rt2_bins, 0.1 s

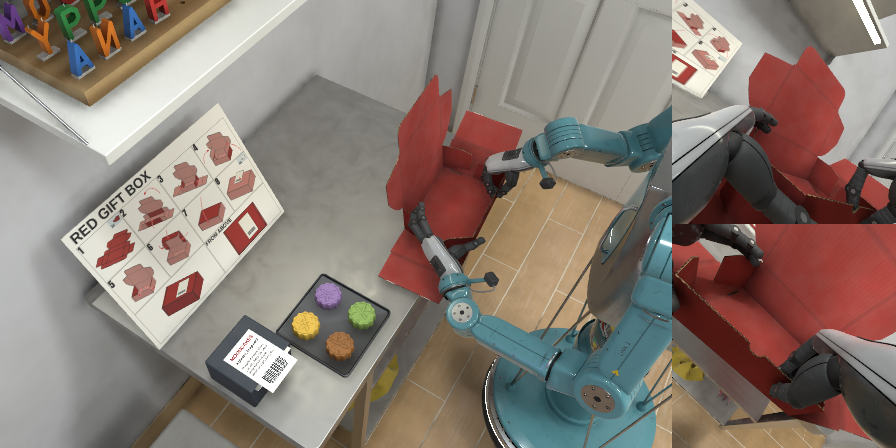R 395 -52 49, -6 0 -100, 99 11 -6, 0, tips 15 40 124, 21 52 125, 4 52 125. L 437 100 71, 15 -99 -7, -96 -13 -25, 96, tips 15 28 114, 21 -121 114, 3 -122 115. Base. Camera 205 906 1116, 33 -50 -80, -83 -55 0

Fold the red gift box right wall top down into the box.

0 128 128 128 128 128 128 255 128 125 129 128 130 128 128 129 128 128 128 128 128 128 128 0 128 128 128 128 128 128 128 128 128 128 128 128
